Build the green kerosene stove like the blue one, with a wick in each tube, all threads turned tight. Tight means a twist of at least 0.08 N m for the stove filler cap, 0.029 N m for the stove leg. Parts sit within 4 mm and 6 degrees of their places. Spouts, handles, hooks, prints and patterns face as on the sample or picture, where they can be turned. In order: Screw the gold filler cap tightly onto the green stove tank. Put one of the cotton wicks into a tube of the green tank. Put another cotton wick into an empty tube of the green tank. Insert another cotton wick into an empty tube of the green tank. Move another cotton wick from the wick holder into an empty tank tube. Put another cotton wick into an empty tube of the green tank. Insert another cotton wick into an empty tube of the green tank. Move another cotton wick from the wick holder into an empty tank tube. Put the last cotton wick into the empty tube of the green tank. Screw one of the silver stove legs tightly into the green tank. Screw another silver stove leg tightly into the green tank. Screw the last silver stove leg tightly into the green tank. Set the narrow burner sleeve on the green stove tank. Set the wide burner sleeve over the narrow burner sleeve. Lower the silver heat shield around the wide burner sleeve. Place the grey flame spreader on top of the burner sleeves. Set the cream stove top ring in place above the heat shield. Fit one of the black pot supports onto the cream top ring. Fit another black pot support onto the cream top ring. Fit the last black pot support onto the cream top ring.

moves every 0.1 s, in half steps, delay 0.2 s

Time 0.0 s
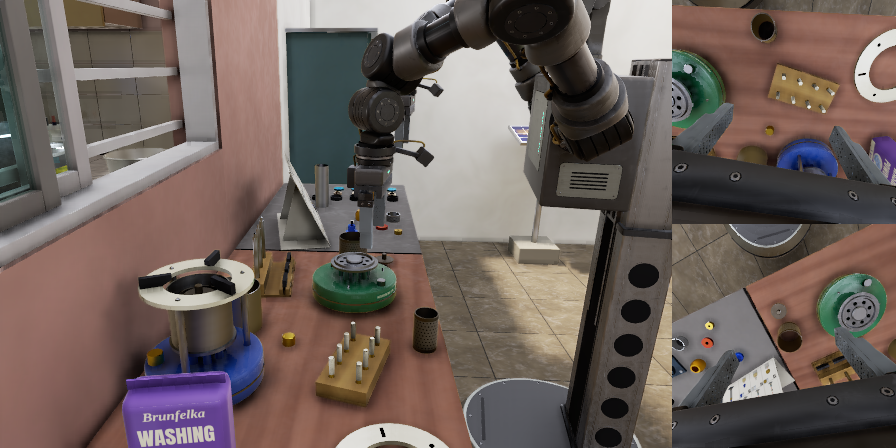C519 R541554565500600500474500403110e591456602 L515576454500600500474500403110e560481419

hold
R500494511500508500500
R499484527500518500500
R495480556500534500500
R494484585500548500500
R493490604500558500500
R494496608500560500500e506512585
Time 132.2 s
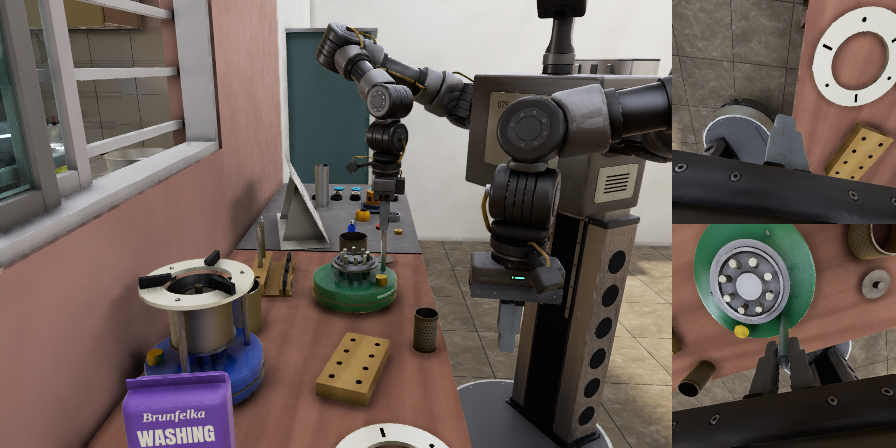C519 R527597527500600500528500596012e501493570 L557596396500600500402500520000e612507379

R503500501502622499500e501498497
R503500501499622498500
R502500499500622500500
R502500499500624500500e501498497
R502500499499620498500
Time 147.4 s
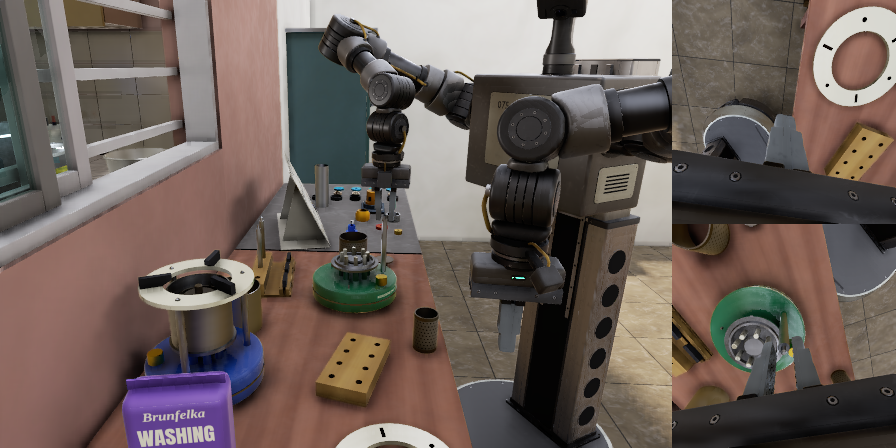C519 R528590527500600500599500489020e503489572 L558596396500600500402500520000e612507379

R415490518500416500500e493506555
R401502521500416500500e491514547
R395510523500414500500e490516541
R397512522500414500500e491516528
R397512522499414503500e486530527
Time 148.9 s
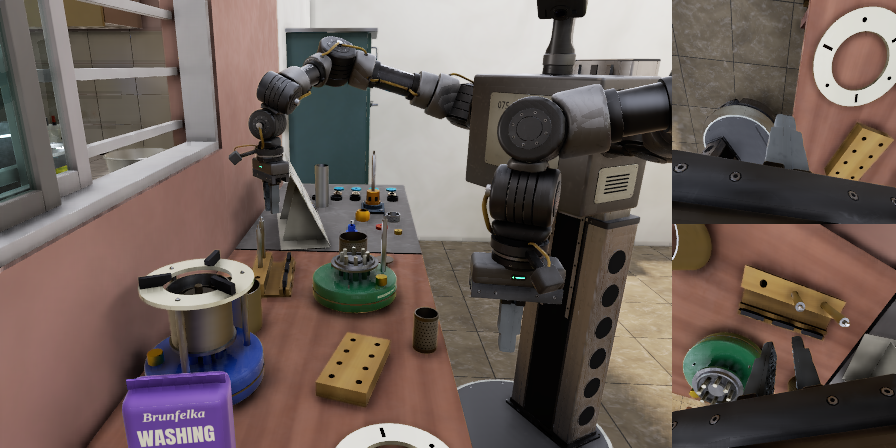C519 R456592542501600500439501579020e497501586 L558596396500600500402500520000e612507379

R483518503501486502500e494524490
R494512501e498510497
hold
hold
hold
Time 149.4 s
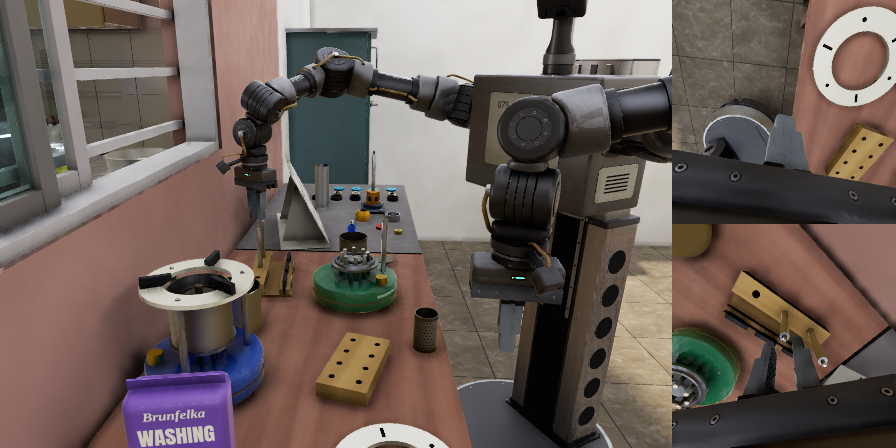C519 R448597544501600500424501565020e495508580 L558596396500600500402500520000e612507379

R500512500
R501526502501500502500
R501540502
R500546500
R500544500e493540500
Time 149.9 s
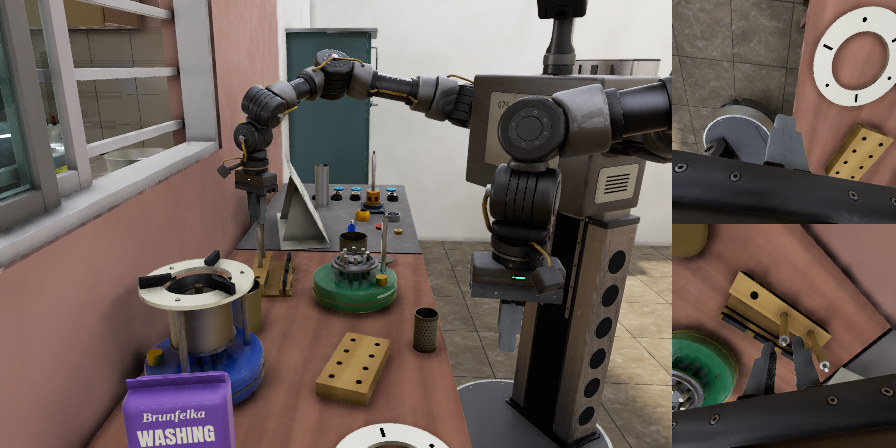C519 R448600544500600500424500565020e495510580 L558596396500600500402500520000e612507379

R500536500
R500522500
R500510500500500500490
R502504499
hold
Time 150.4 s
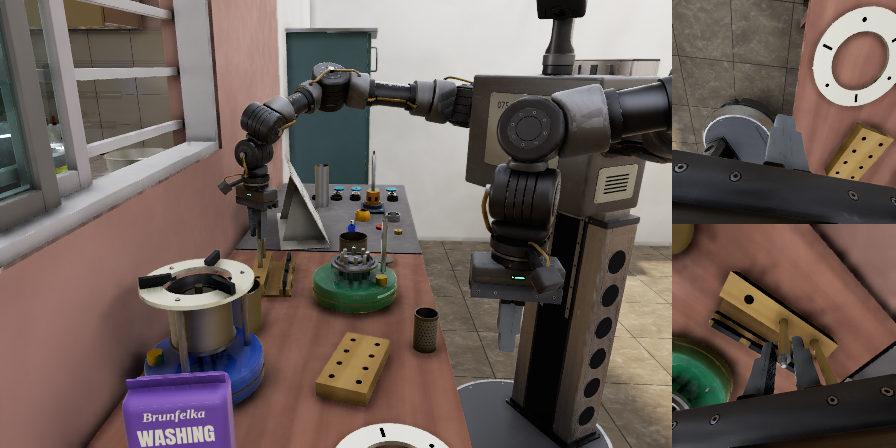C519 R448609544500600500424500565020e493517580 L557596396500600500402500520000e612507379

hold
R500498500
R500486500500500500497
R500472500
R500454500
R505442497500496500500
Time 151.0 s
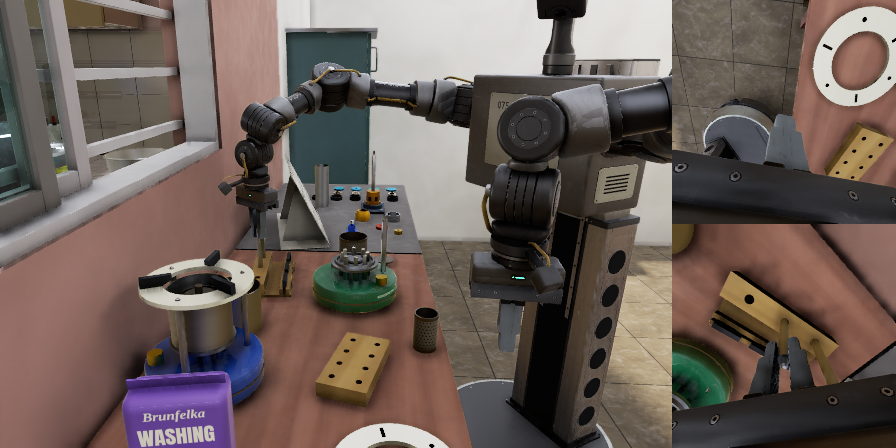C519 R448608544500600501424499565012e493517580 L557596396500600500402500520000e612507379

R526444485500472500500
R546452468500444500500
R566458454500422500500
R577464445499414498500
R582468442499412498500
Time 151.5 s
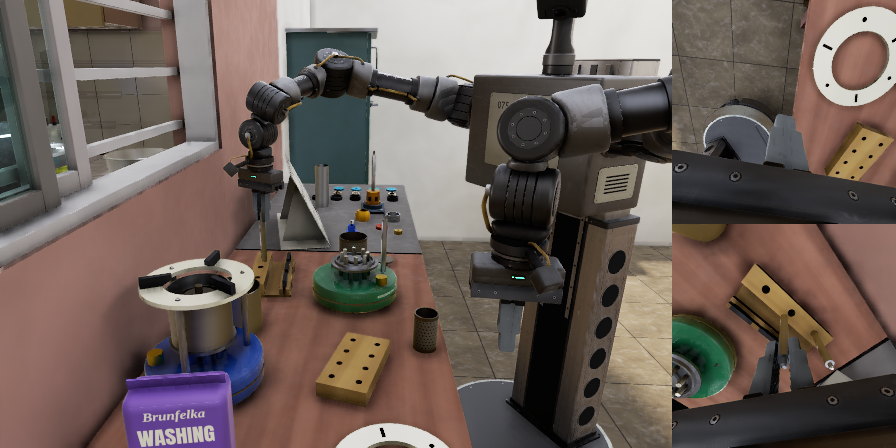C519 R453596540499600500413499549012e495507582 L557596396500600500402500520000e612507379

R581470440499410498500
R582472442502410499500
R584472441502412499500
R584470441500412500500
R582472442499412498500e524458458
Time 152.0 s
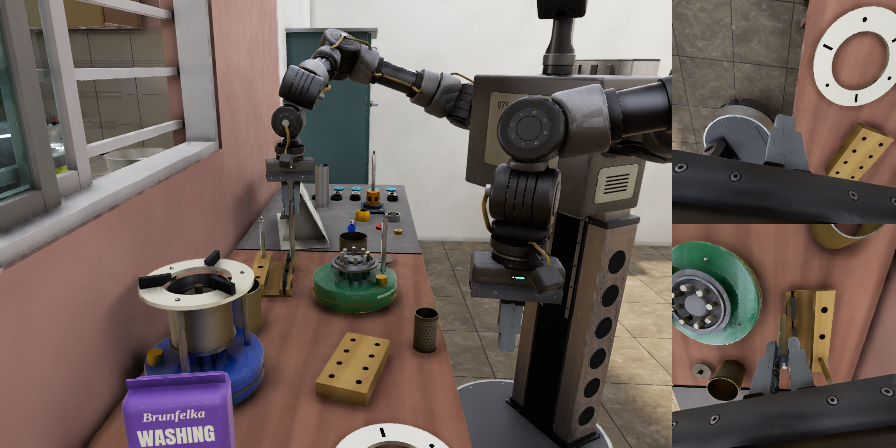C519 R474587526500600500404500471012e499496578 L558596396500600500402500520000e612507379

R580478443499410498500
R580484443500410500500
R578504444500410500500
R568528450501416497500
R546544468501438497500
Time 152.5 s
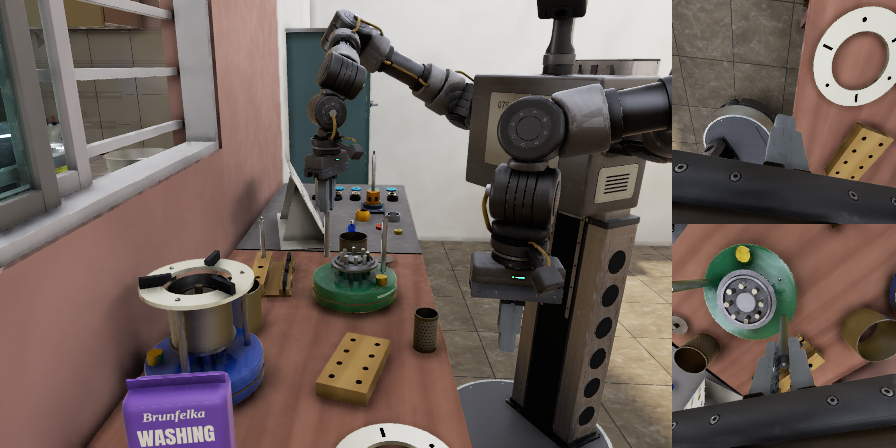C519 R495581510499600500456500410012e505486567 L558596396500600500402500520000e612507379

R523548484500464500500
R507538496
R503526501
R498510501499500498500
hold
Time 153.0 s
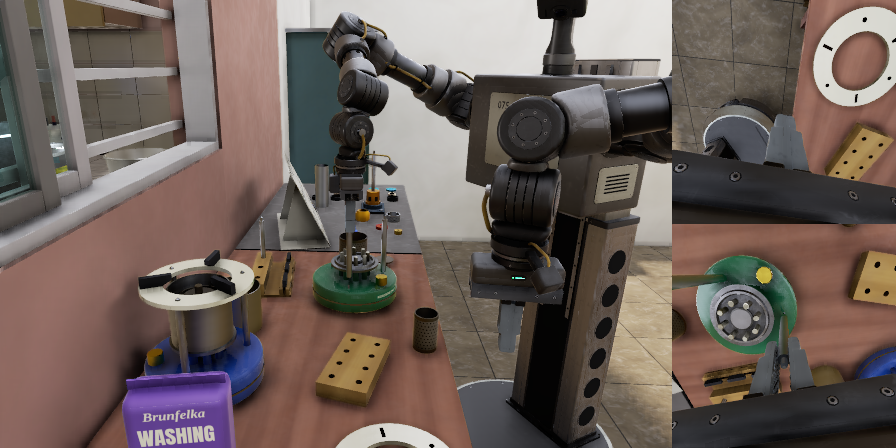C519 R506591503500600500503500400012e506490557 L557596396500600500402500520000e612507379

hold
hold
R500510500
R500520500
R500522500
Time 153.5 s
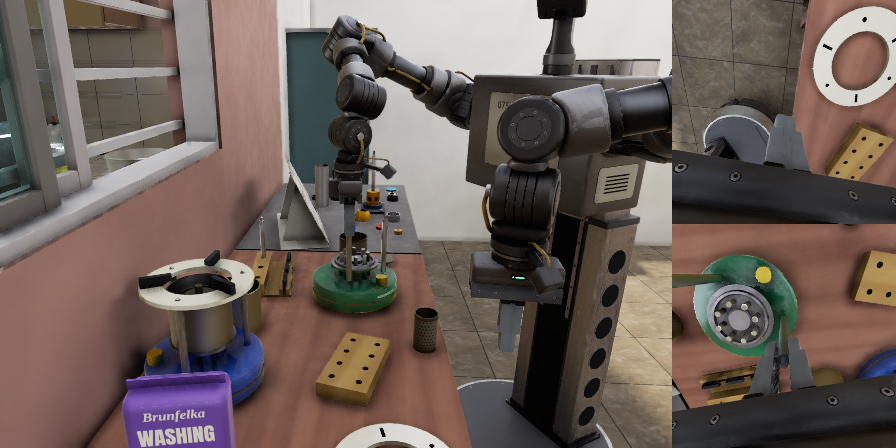C519 R506592503500600500503500400012e505491557 L558596396500600500402500520000e612507379

R500514500
R500510500
R501506502
R500504500
hold
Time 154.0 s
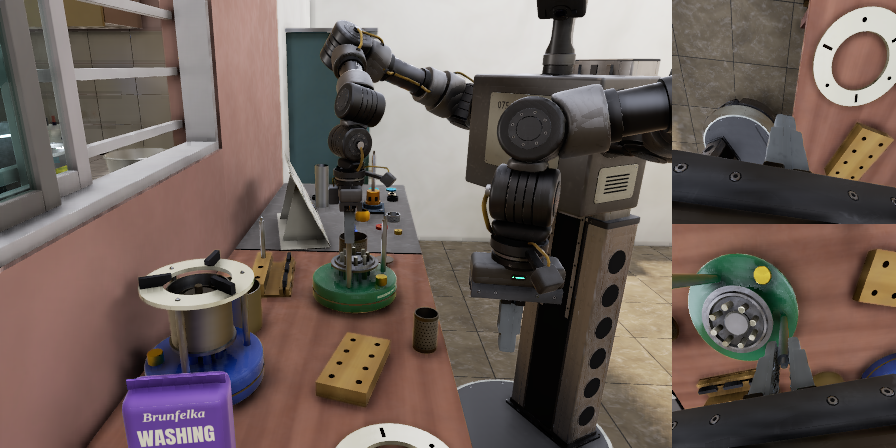C519 R506596503500600500503500400012e504494556 L558596396500600500402500520000e612507379

hold
R500504500500548500500
R500504500500596500500e491516505
R500504500500618500500
R501504502500618500500
R501504502500620500500
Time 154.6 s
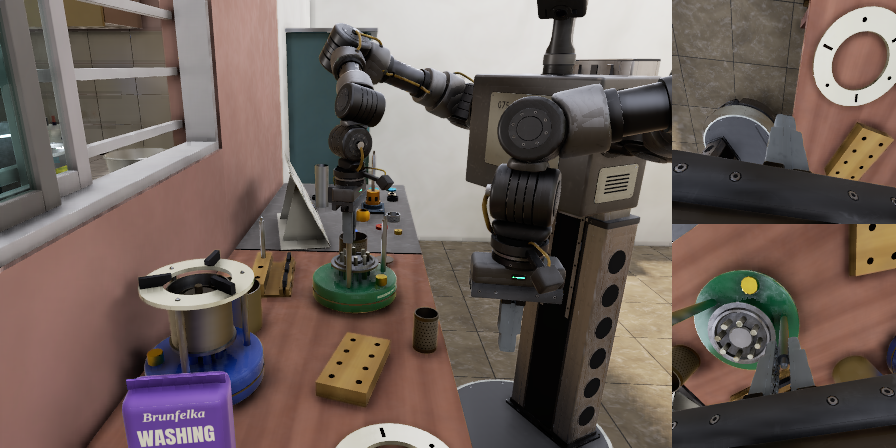C519 R506596503500600500461500408012e503495556 L558596396500600500402500520000e612507379

R501504502500620500500
R501504502500620500500e491520505
R501504502500620500500
R501504502500618500500
R503504501500620500500
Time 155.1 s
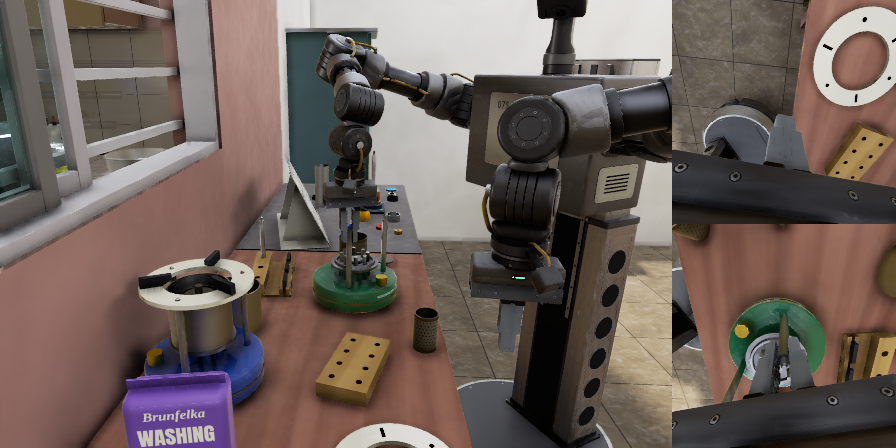C519 R506596503500600500400500491012e501501558 L558596396500600500402500520000e612507379

R503504501500620500500e493520504
R503504501500620500500e500500500
R503504501500620500500
R503504501500620500500e497510499
R503504501499620498500e502496499
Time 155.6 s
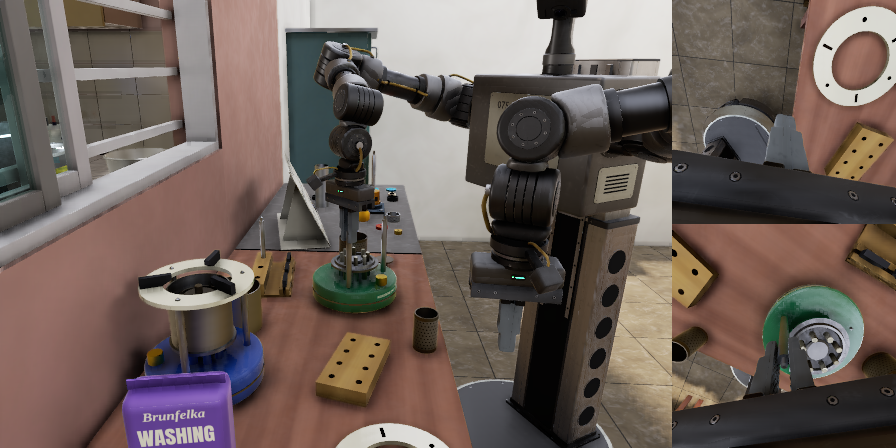C519 R505596503500600500444500583012e499505559 L558596396500600500402500520000e612507379

R503504501499620498500
R504504500500620500500e499506498
R503504498500618500500e501500497
R502504499500618500500e501500497
R503504498500620500500e499506498
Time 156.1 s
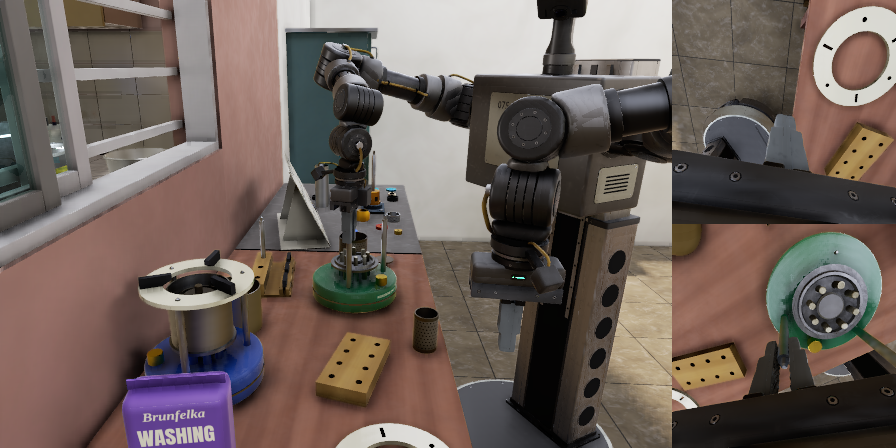C519 R505597503500600500547500588012e499505559 L558596396500600500402500520000e612507379

R502504499500622500500e500500500
R502504499499620498500
R502502499500620500500e499504498
R502500499500620500500e502492499
R502498499500620500500
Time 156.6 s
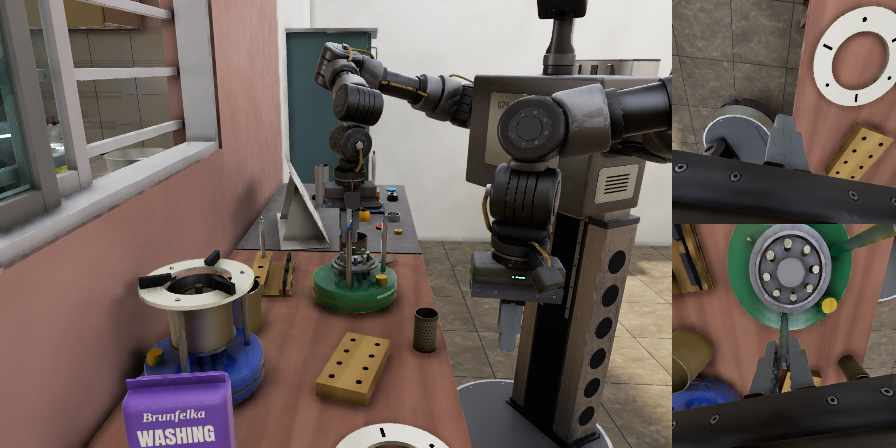C519 R506597503500600500600500501012e499505559 L558596396500600500402500520000e612507379

R501496497500610500500
R502494499497572499500e498506504
hold
R501494497500504500500
hold
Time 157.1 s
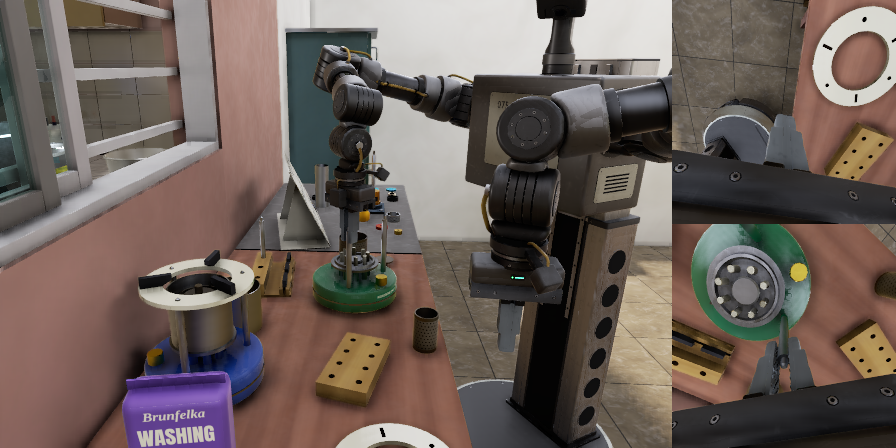C519 R506597503500600500566500425012e499506559 L557596396500600500402500520000e612507379

hold
R500498500500500500500
hold
hold
hold
R500500500
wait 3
R500500500500500500507
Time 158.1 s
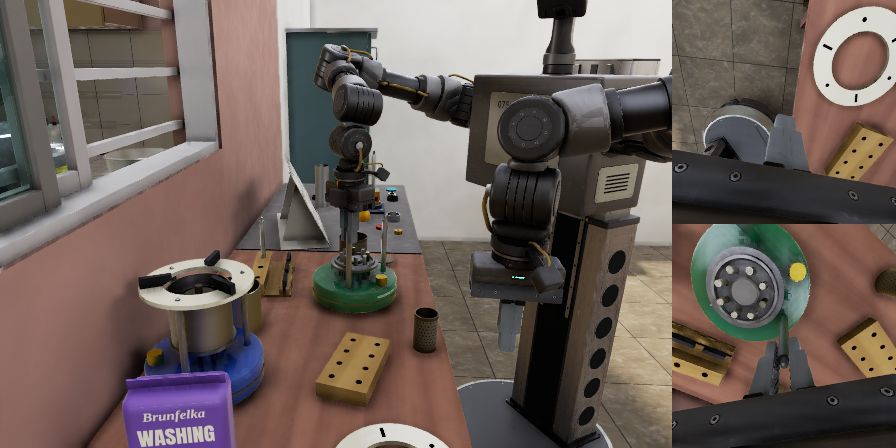C519 R506597503500600500566500425012e499506559 L558596396500600500402500520000e612507379

hold
hold
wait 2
R500500500500470500500
R502500499500422500500
R502498499500388500500e506480499
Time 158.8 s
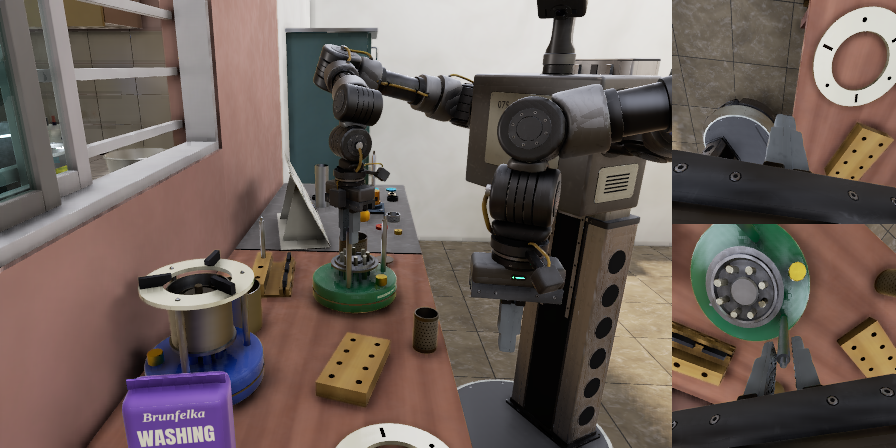C519 R506597503500600500566500425019e499506559 L558596396500600500402500520000e612507379

R501498502500378500500
R500498500500378500500e509476495
R500500500500378500500
R500500500500380500500e509476495
R501500502500380500500
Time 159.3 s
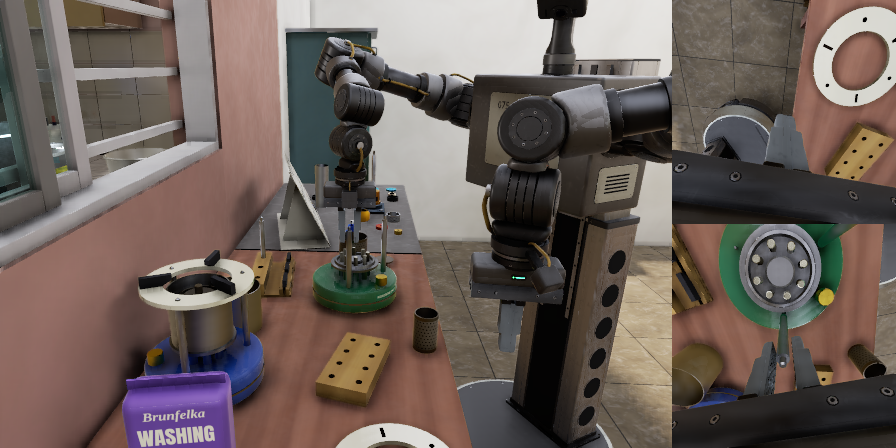C519 R506596503500600500600500506019e500502558 L558596396500600500402500520000e612507379

R500500500500380500500
R500500500500378500500e512478493
R500500500500378500500
R500498500500378500500
R500498500500380500500e512476493
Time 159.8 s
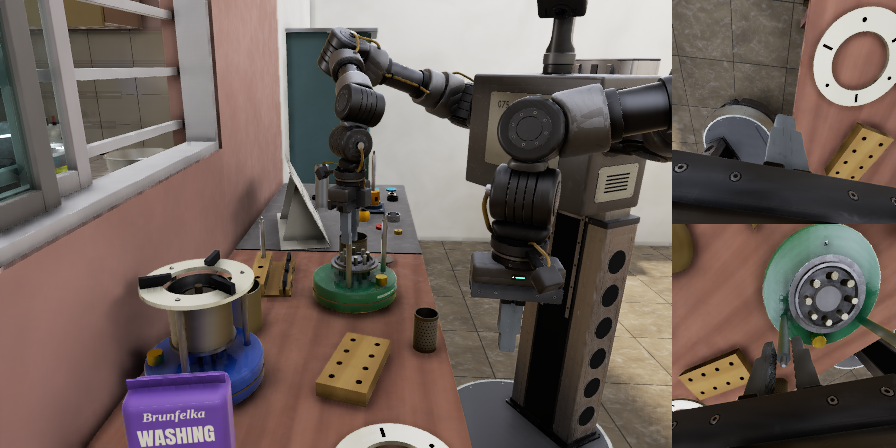C519 R506597503500600500540500592019e503496556 L558596396500600500402500520000e612507379

R500500500500380500500
R501500502500378500500e503494498
R501500502500378500500
R500500500500378500500e498502504
R500500500500380500500
